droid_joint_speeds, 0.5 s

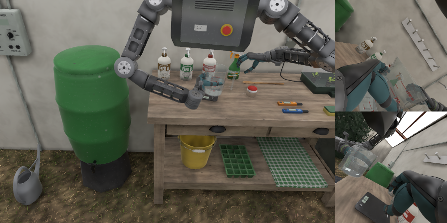R joints -33 58 0 117 123 -60 -96, 280 -216 1096, 2 53 -85, 5 84 53, 40, tips 15 19 124, 22 74 125, 4 74 125, -13 75 122. L joints -25 28 -86 103 62 78 16, 90 -48 1107, 61 -79 2, -79 -61 0, 96, tips 14 14 122, 20 -107 123, 3 -106 125, -13 -105 122. Torso joints 609. Base. Camera -1122 14 1714, 81 12 -57, 17 -99 3

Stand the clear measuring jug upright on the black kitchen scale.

[0.00, 0.00, 0.00, 0.00, 0.00, 0.00, 0.00, 0.58, 0.000, 0.000, 0.000, 0.000, 0.000, 0.000, 0.000, 0.000, 0.000, 0.000, 0.000, 0.000, 0.10, -0.09, 0.19, -0.08, 0.15, -0.05, 0.06, 0.06, 0.000, 0.000, 0.000, 0.000, 0.000, 0.000, 0.000, 0.000, 0.000, 0.000, 0.000, 0.000, 0.000, 0.000, 0.000, 0.000]
